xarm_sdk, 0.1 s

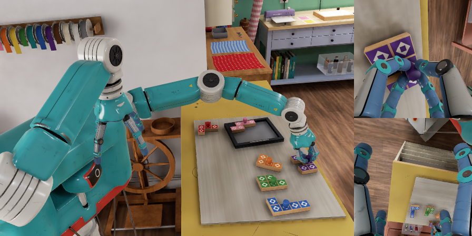R 289 31 375, 0 0 -100, 0 100 0, 126, tips 0 -73 123, 72 0 123, 0 72 123, -72 0 123. L 611 601 47, 30 17 -94, 27 93 25, 15, tips 0 13 123, 14 0 122, 0 -15 123, -14 0 123. Base. Camera 752 -352 770, -52 69 -51, 82 56 -9
right.set_servo_cartesian([288.7, 31.5, 374.6, -180.0, -0.2, 180.0])
right.set_gripper_position(850)
right.move_thumb(0.0, -72.6, 123.2)
right.move_index(72.4, 0.0, 123.3)
right.move_middle(0.0, 72.4, 123.3)
right.move_ring(-72.4, 0.0, 123.3)
left.set_servo_cartesian([610.9, 601.4, 46.7, 165.0, 13.6, 160.4])
left.set_gripper_position(98)
left.move_thumb(0.0, 13.1, 123.1)
left.move_index(13.6, 0.0, 122.5)
left.move_middle(0.0, -14.9, 122.7)
left.move_ring(-14.2, 0.0, 123.2)
base.move(0.0, 0.0, 0.0)

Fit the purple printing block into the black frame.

right.set_servo_cartesian([288.7, 31.4, 374.6, -180.0, -0.2, 180.0])
left.set_servo_cartesian([610.7, 601.3, 46.7, 165.0, 13.6, 160.4])
left.set_gripper_position(0)
left.move_thumb(0.0, -2.2, 113.3)
left.move_index(-7.7, 0.0, 108.9)
left.move_middle(0.0, 6.3, 109.1)
left.move_ring(8.2, 0.0, 108.7)
